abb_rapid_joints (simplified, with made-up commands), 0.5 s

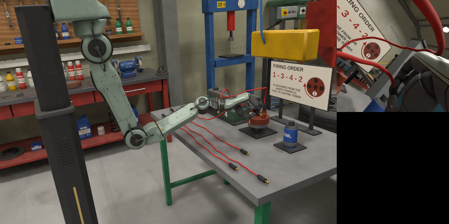R joints 12 8 103 -48 -34 38, 712 -232 159, 59 -51 -63, 55 -31 77, 4, tips 21 39 129, 25 70 131, 8 55 74, -14 53 66. Torso joints 602. Base. Camera -150 -1023 575, 42 85 -32, 88 -47 -8
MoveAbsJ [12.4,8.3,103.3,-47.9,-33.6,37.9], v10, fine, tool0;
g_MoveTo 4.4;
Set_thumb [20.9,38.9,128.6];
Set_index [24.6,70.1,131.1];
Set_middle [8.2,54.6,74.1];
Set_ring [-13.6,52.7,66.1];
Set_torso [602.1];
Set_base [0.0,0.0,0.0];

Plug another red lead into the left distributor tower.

MoveAbsJ [7.6,13.0,103.7,-46.2,-45.0,55.6], v150, fine, tool0;
g_MoveTo 0.0;
Set_thumb [24.1,51.9,122.7];
Set_index [26.2,58.0,124.1];
Set_middle [8.2,54.7,74.0];
Set_ring [-13.5,51.7,66.9];
